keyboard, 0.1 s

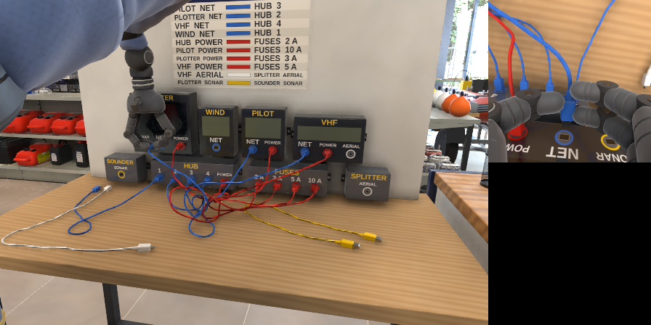R -278 255 1041, 4 100 6, -98 3 18, 7, tips 0 -17 158, 15 10 159, -15 14 160. Base. Camera 413, 0 28 96, 100 0 0

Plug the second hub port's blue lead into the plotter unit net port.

> f1 w2 x7
